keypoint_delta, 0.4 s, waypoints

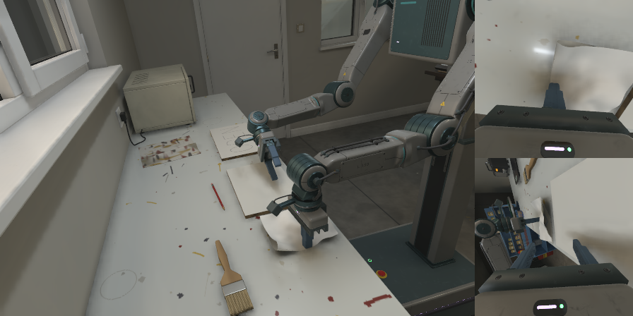R 70 487 840, 19 50 -84, -11 87 49, 76. L 116 552 571, 1 100 1, -31 -1 95, 0. Camera 565, -5 45 89, 99 11 0

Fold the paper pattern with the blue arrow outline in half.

R499500499500501500500501500 L499495500501499499501499499
